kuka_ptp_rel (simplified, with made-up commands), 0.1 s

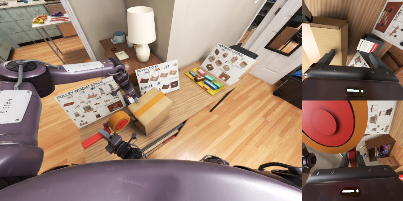R joints 11 11 -89 97 32 1 -64, 297 257 292, 54 84 6, -17 18 -97, 22. L joints 92 28 -113 76 -60 8 94, 578 145 230, 9 -13 -99, 72 69 -3, 110. Torso joints 860. Base. Head 0 54. Camera 126 2 812, 59 0 -81, 0 -100 0

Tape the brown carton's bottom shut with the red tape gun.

R: PTP_REL {A1 -0.07, A2 0.11, A3 -0.01, A4 -0.03, A5 0.01, A6 0.16, A7 0.02}
R: GRIP(0.1)
L: GRIP(109.2)
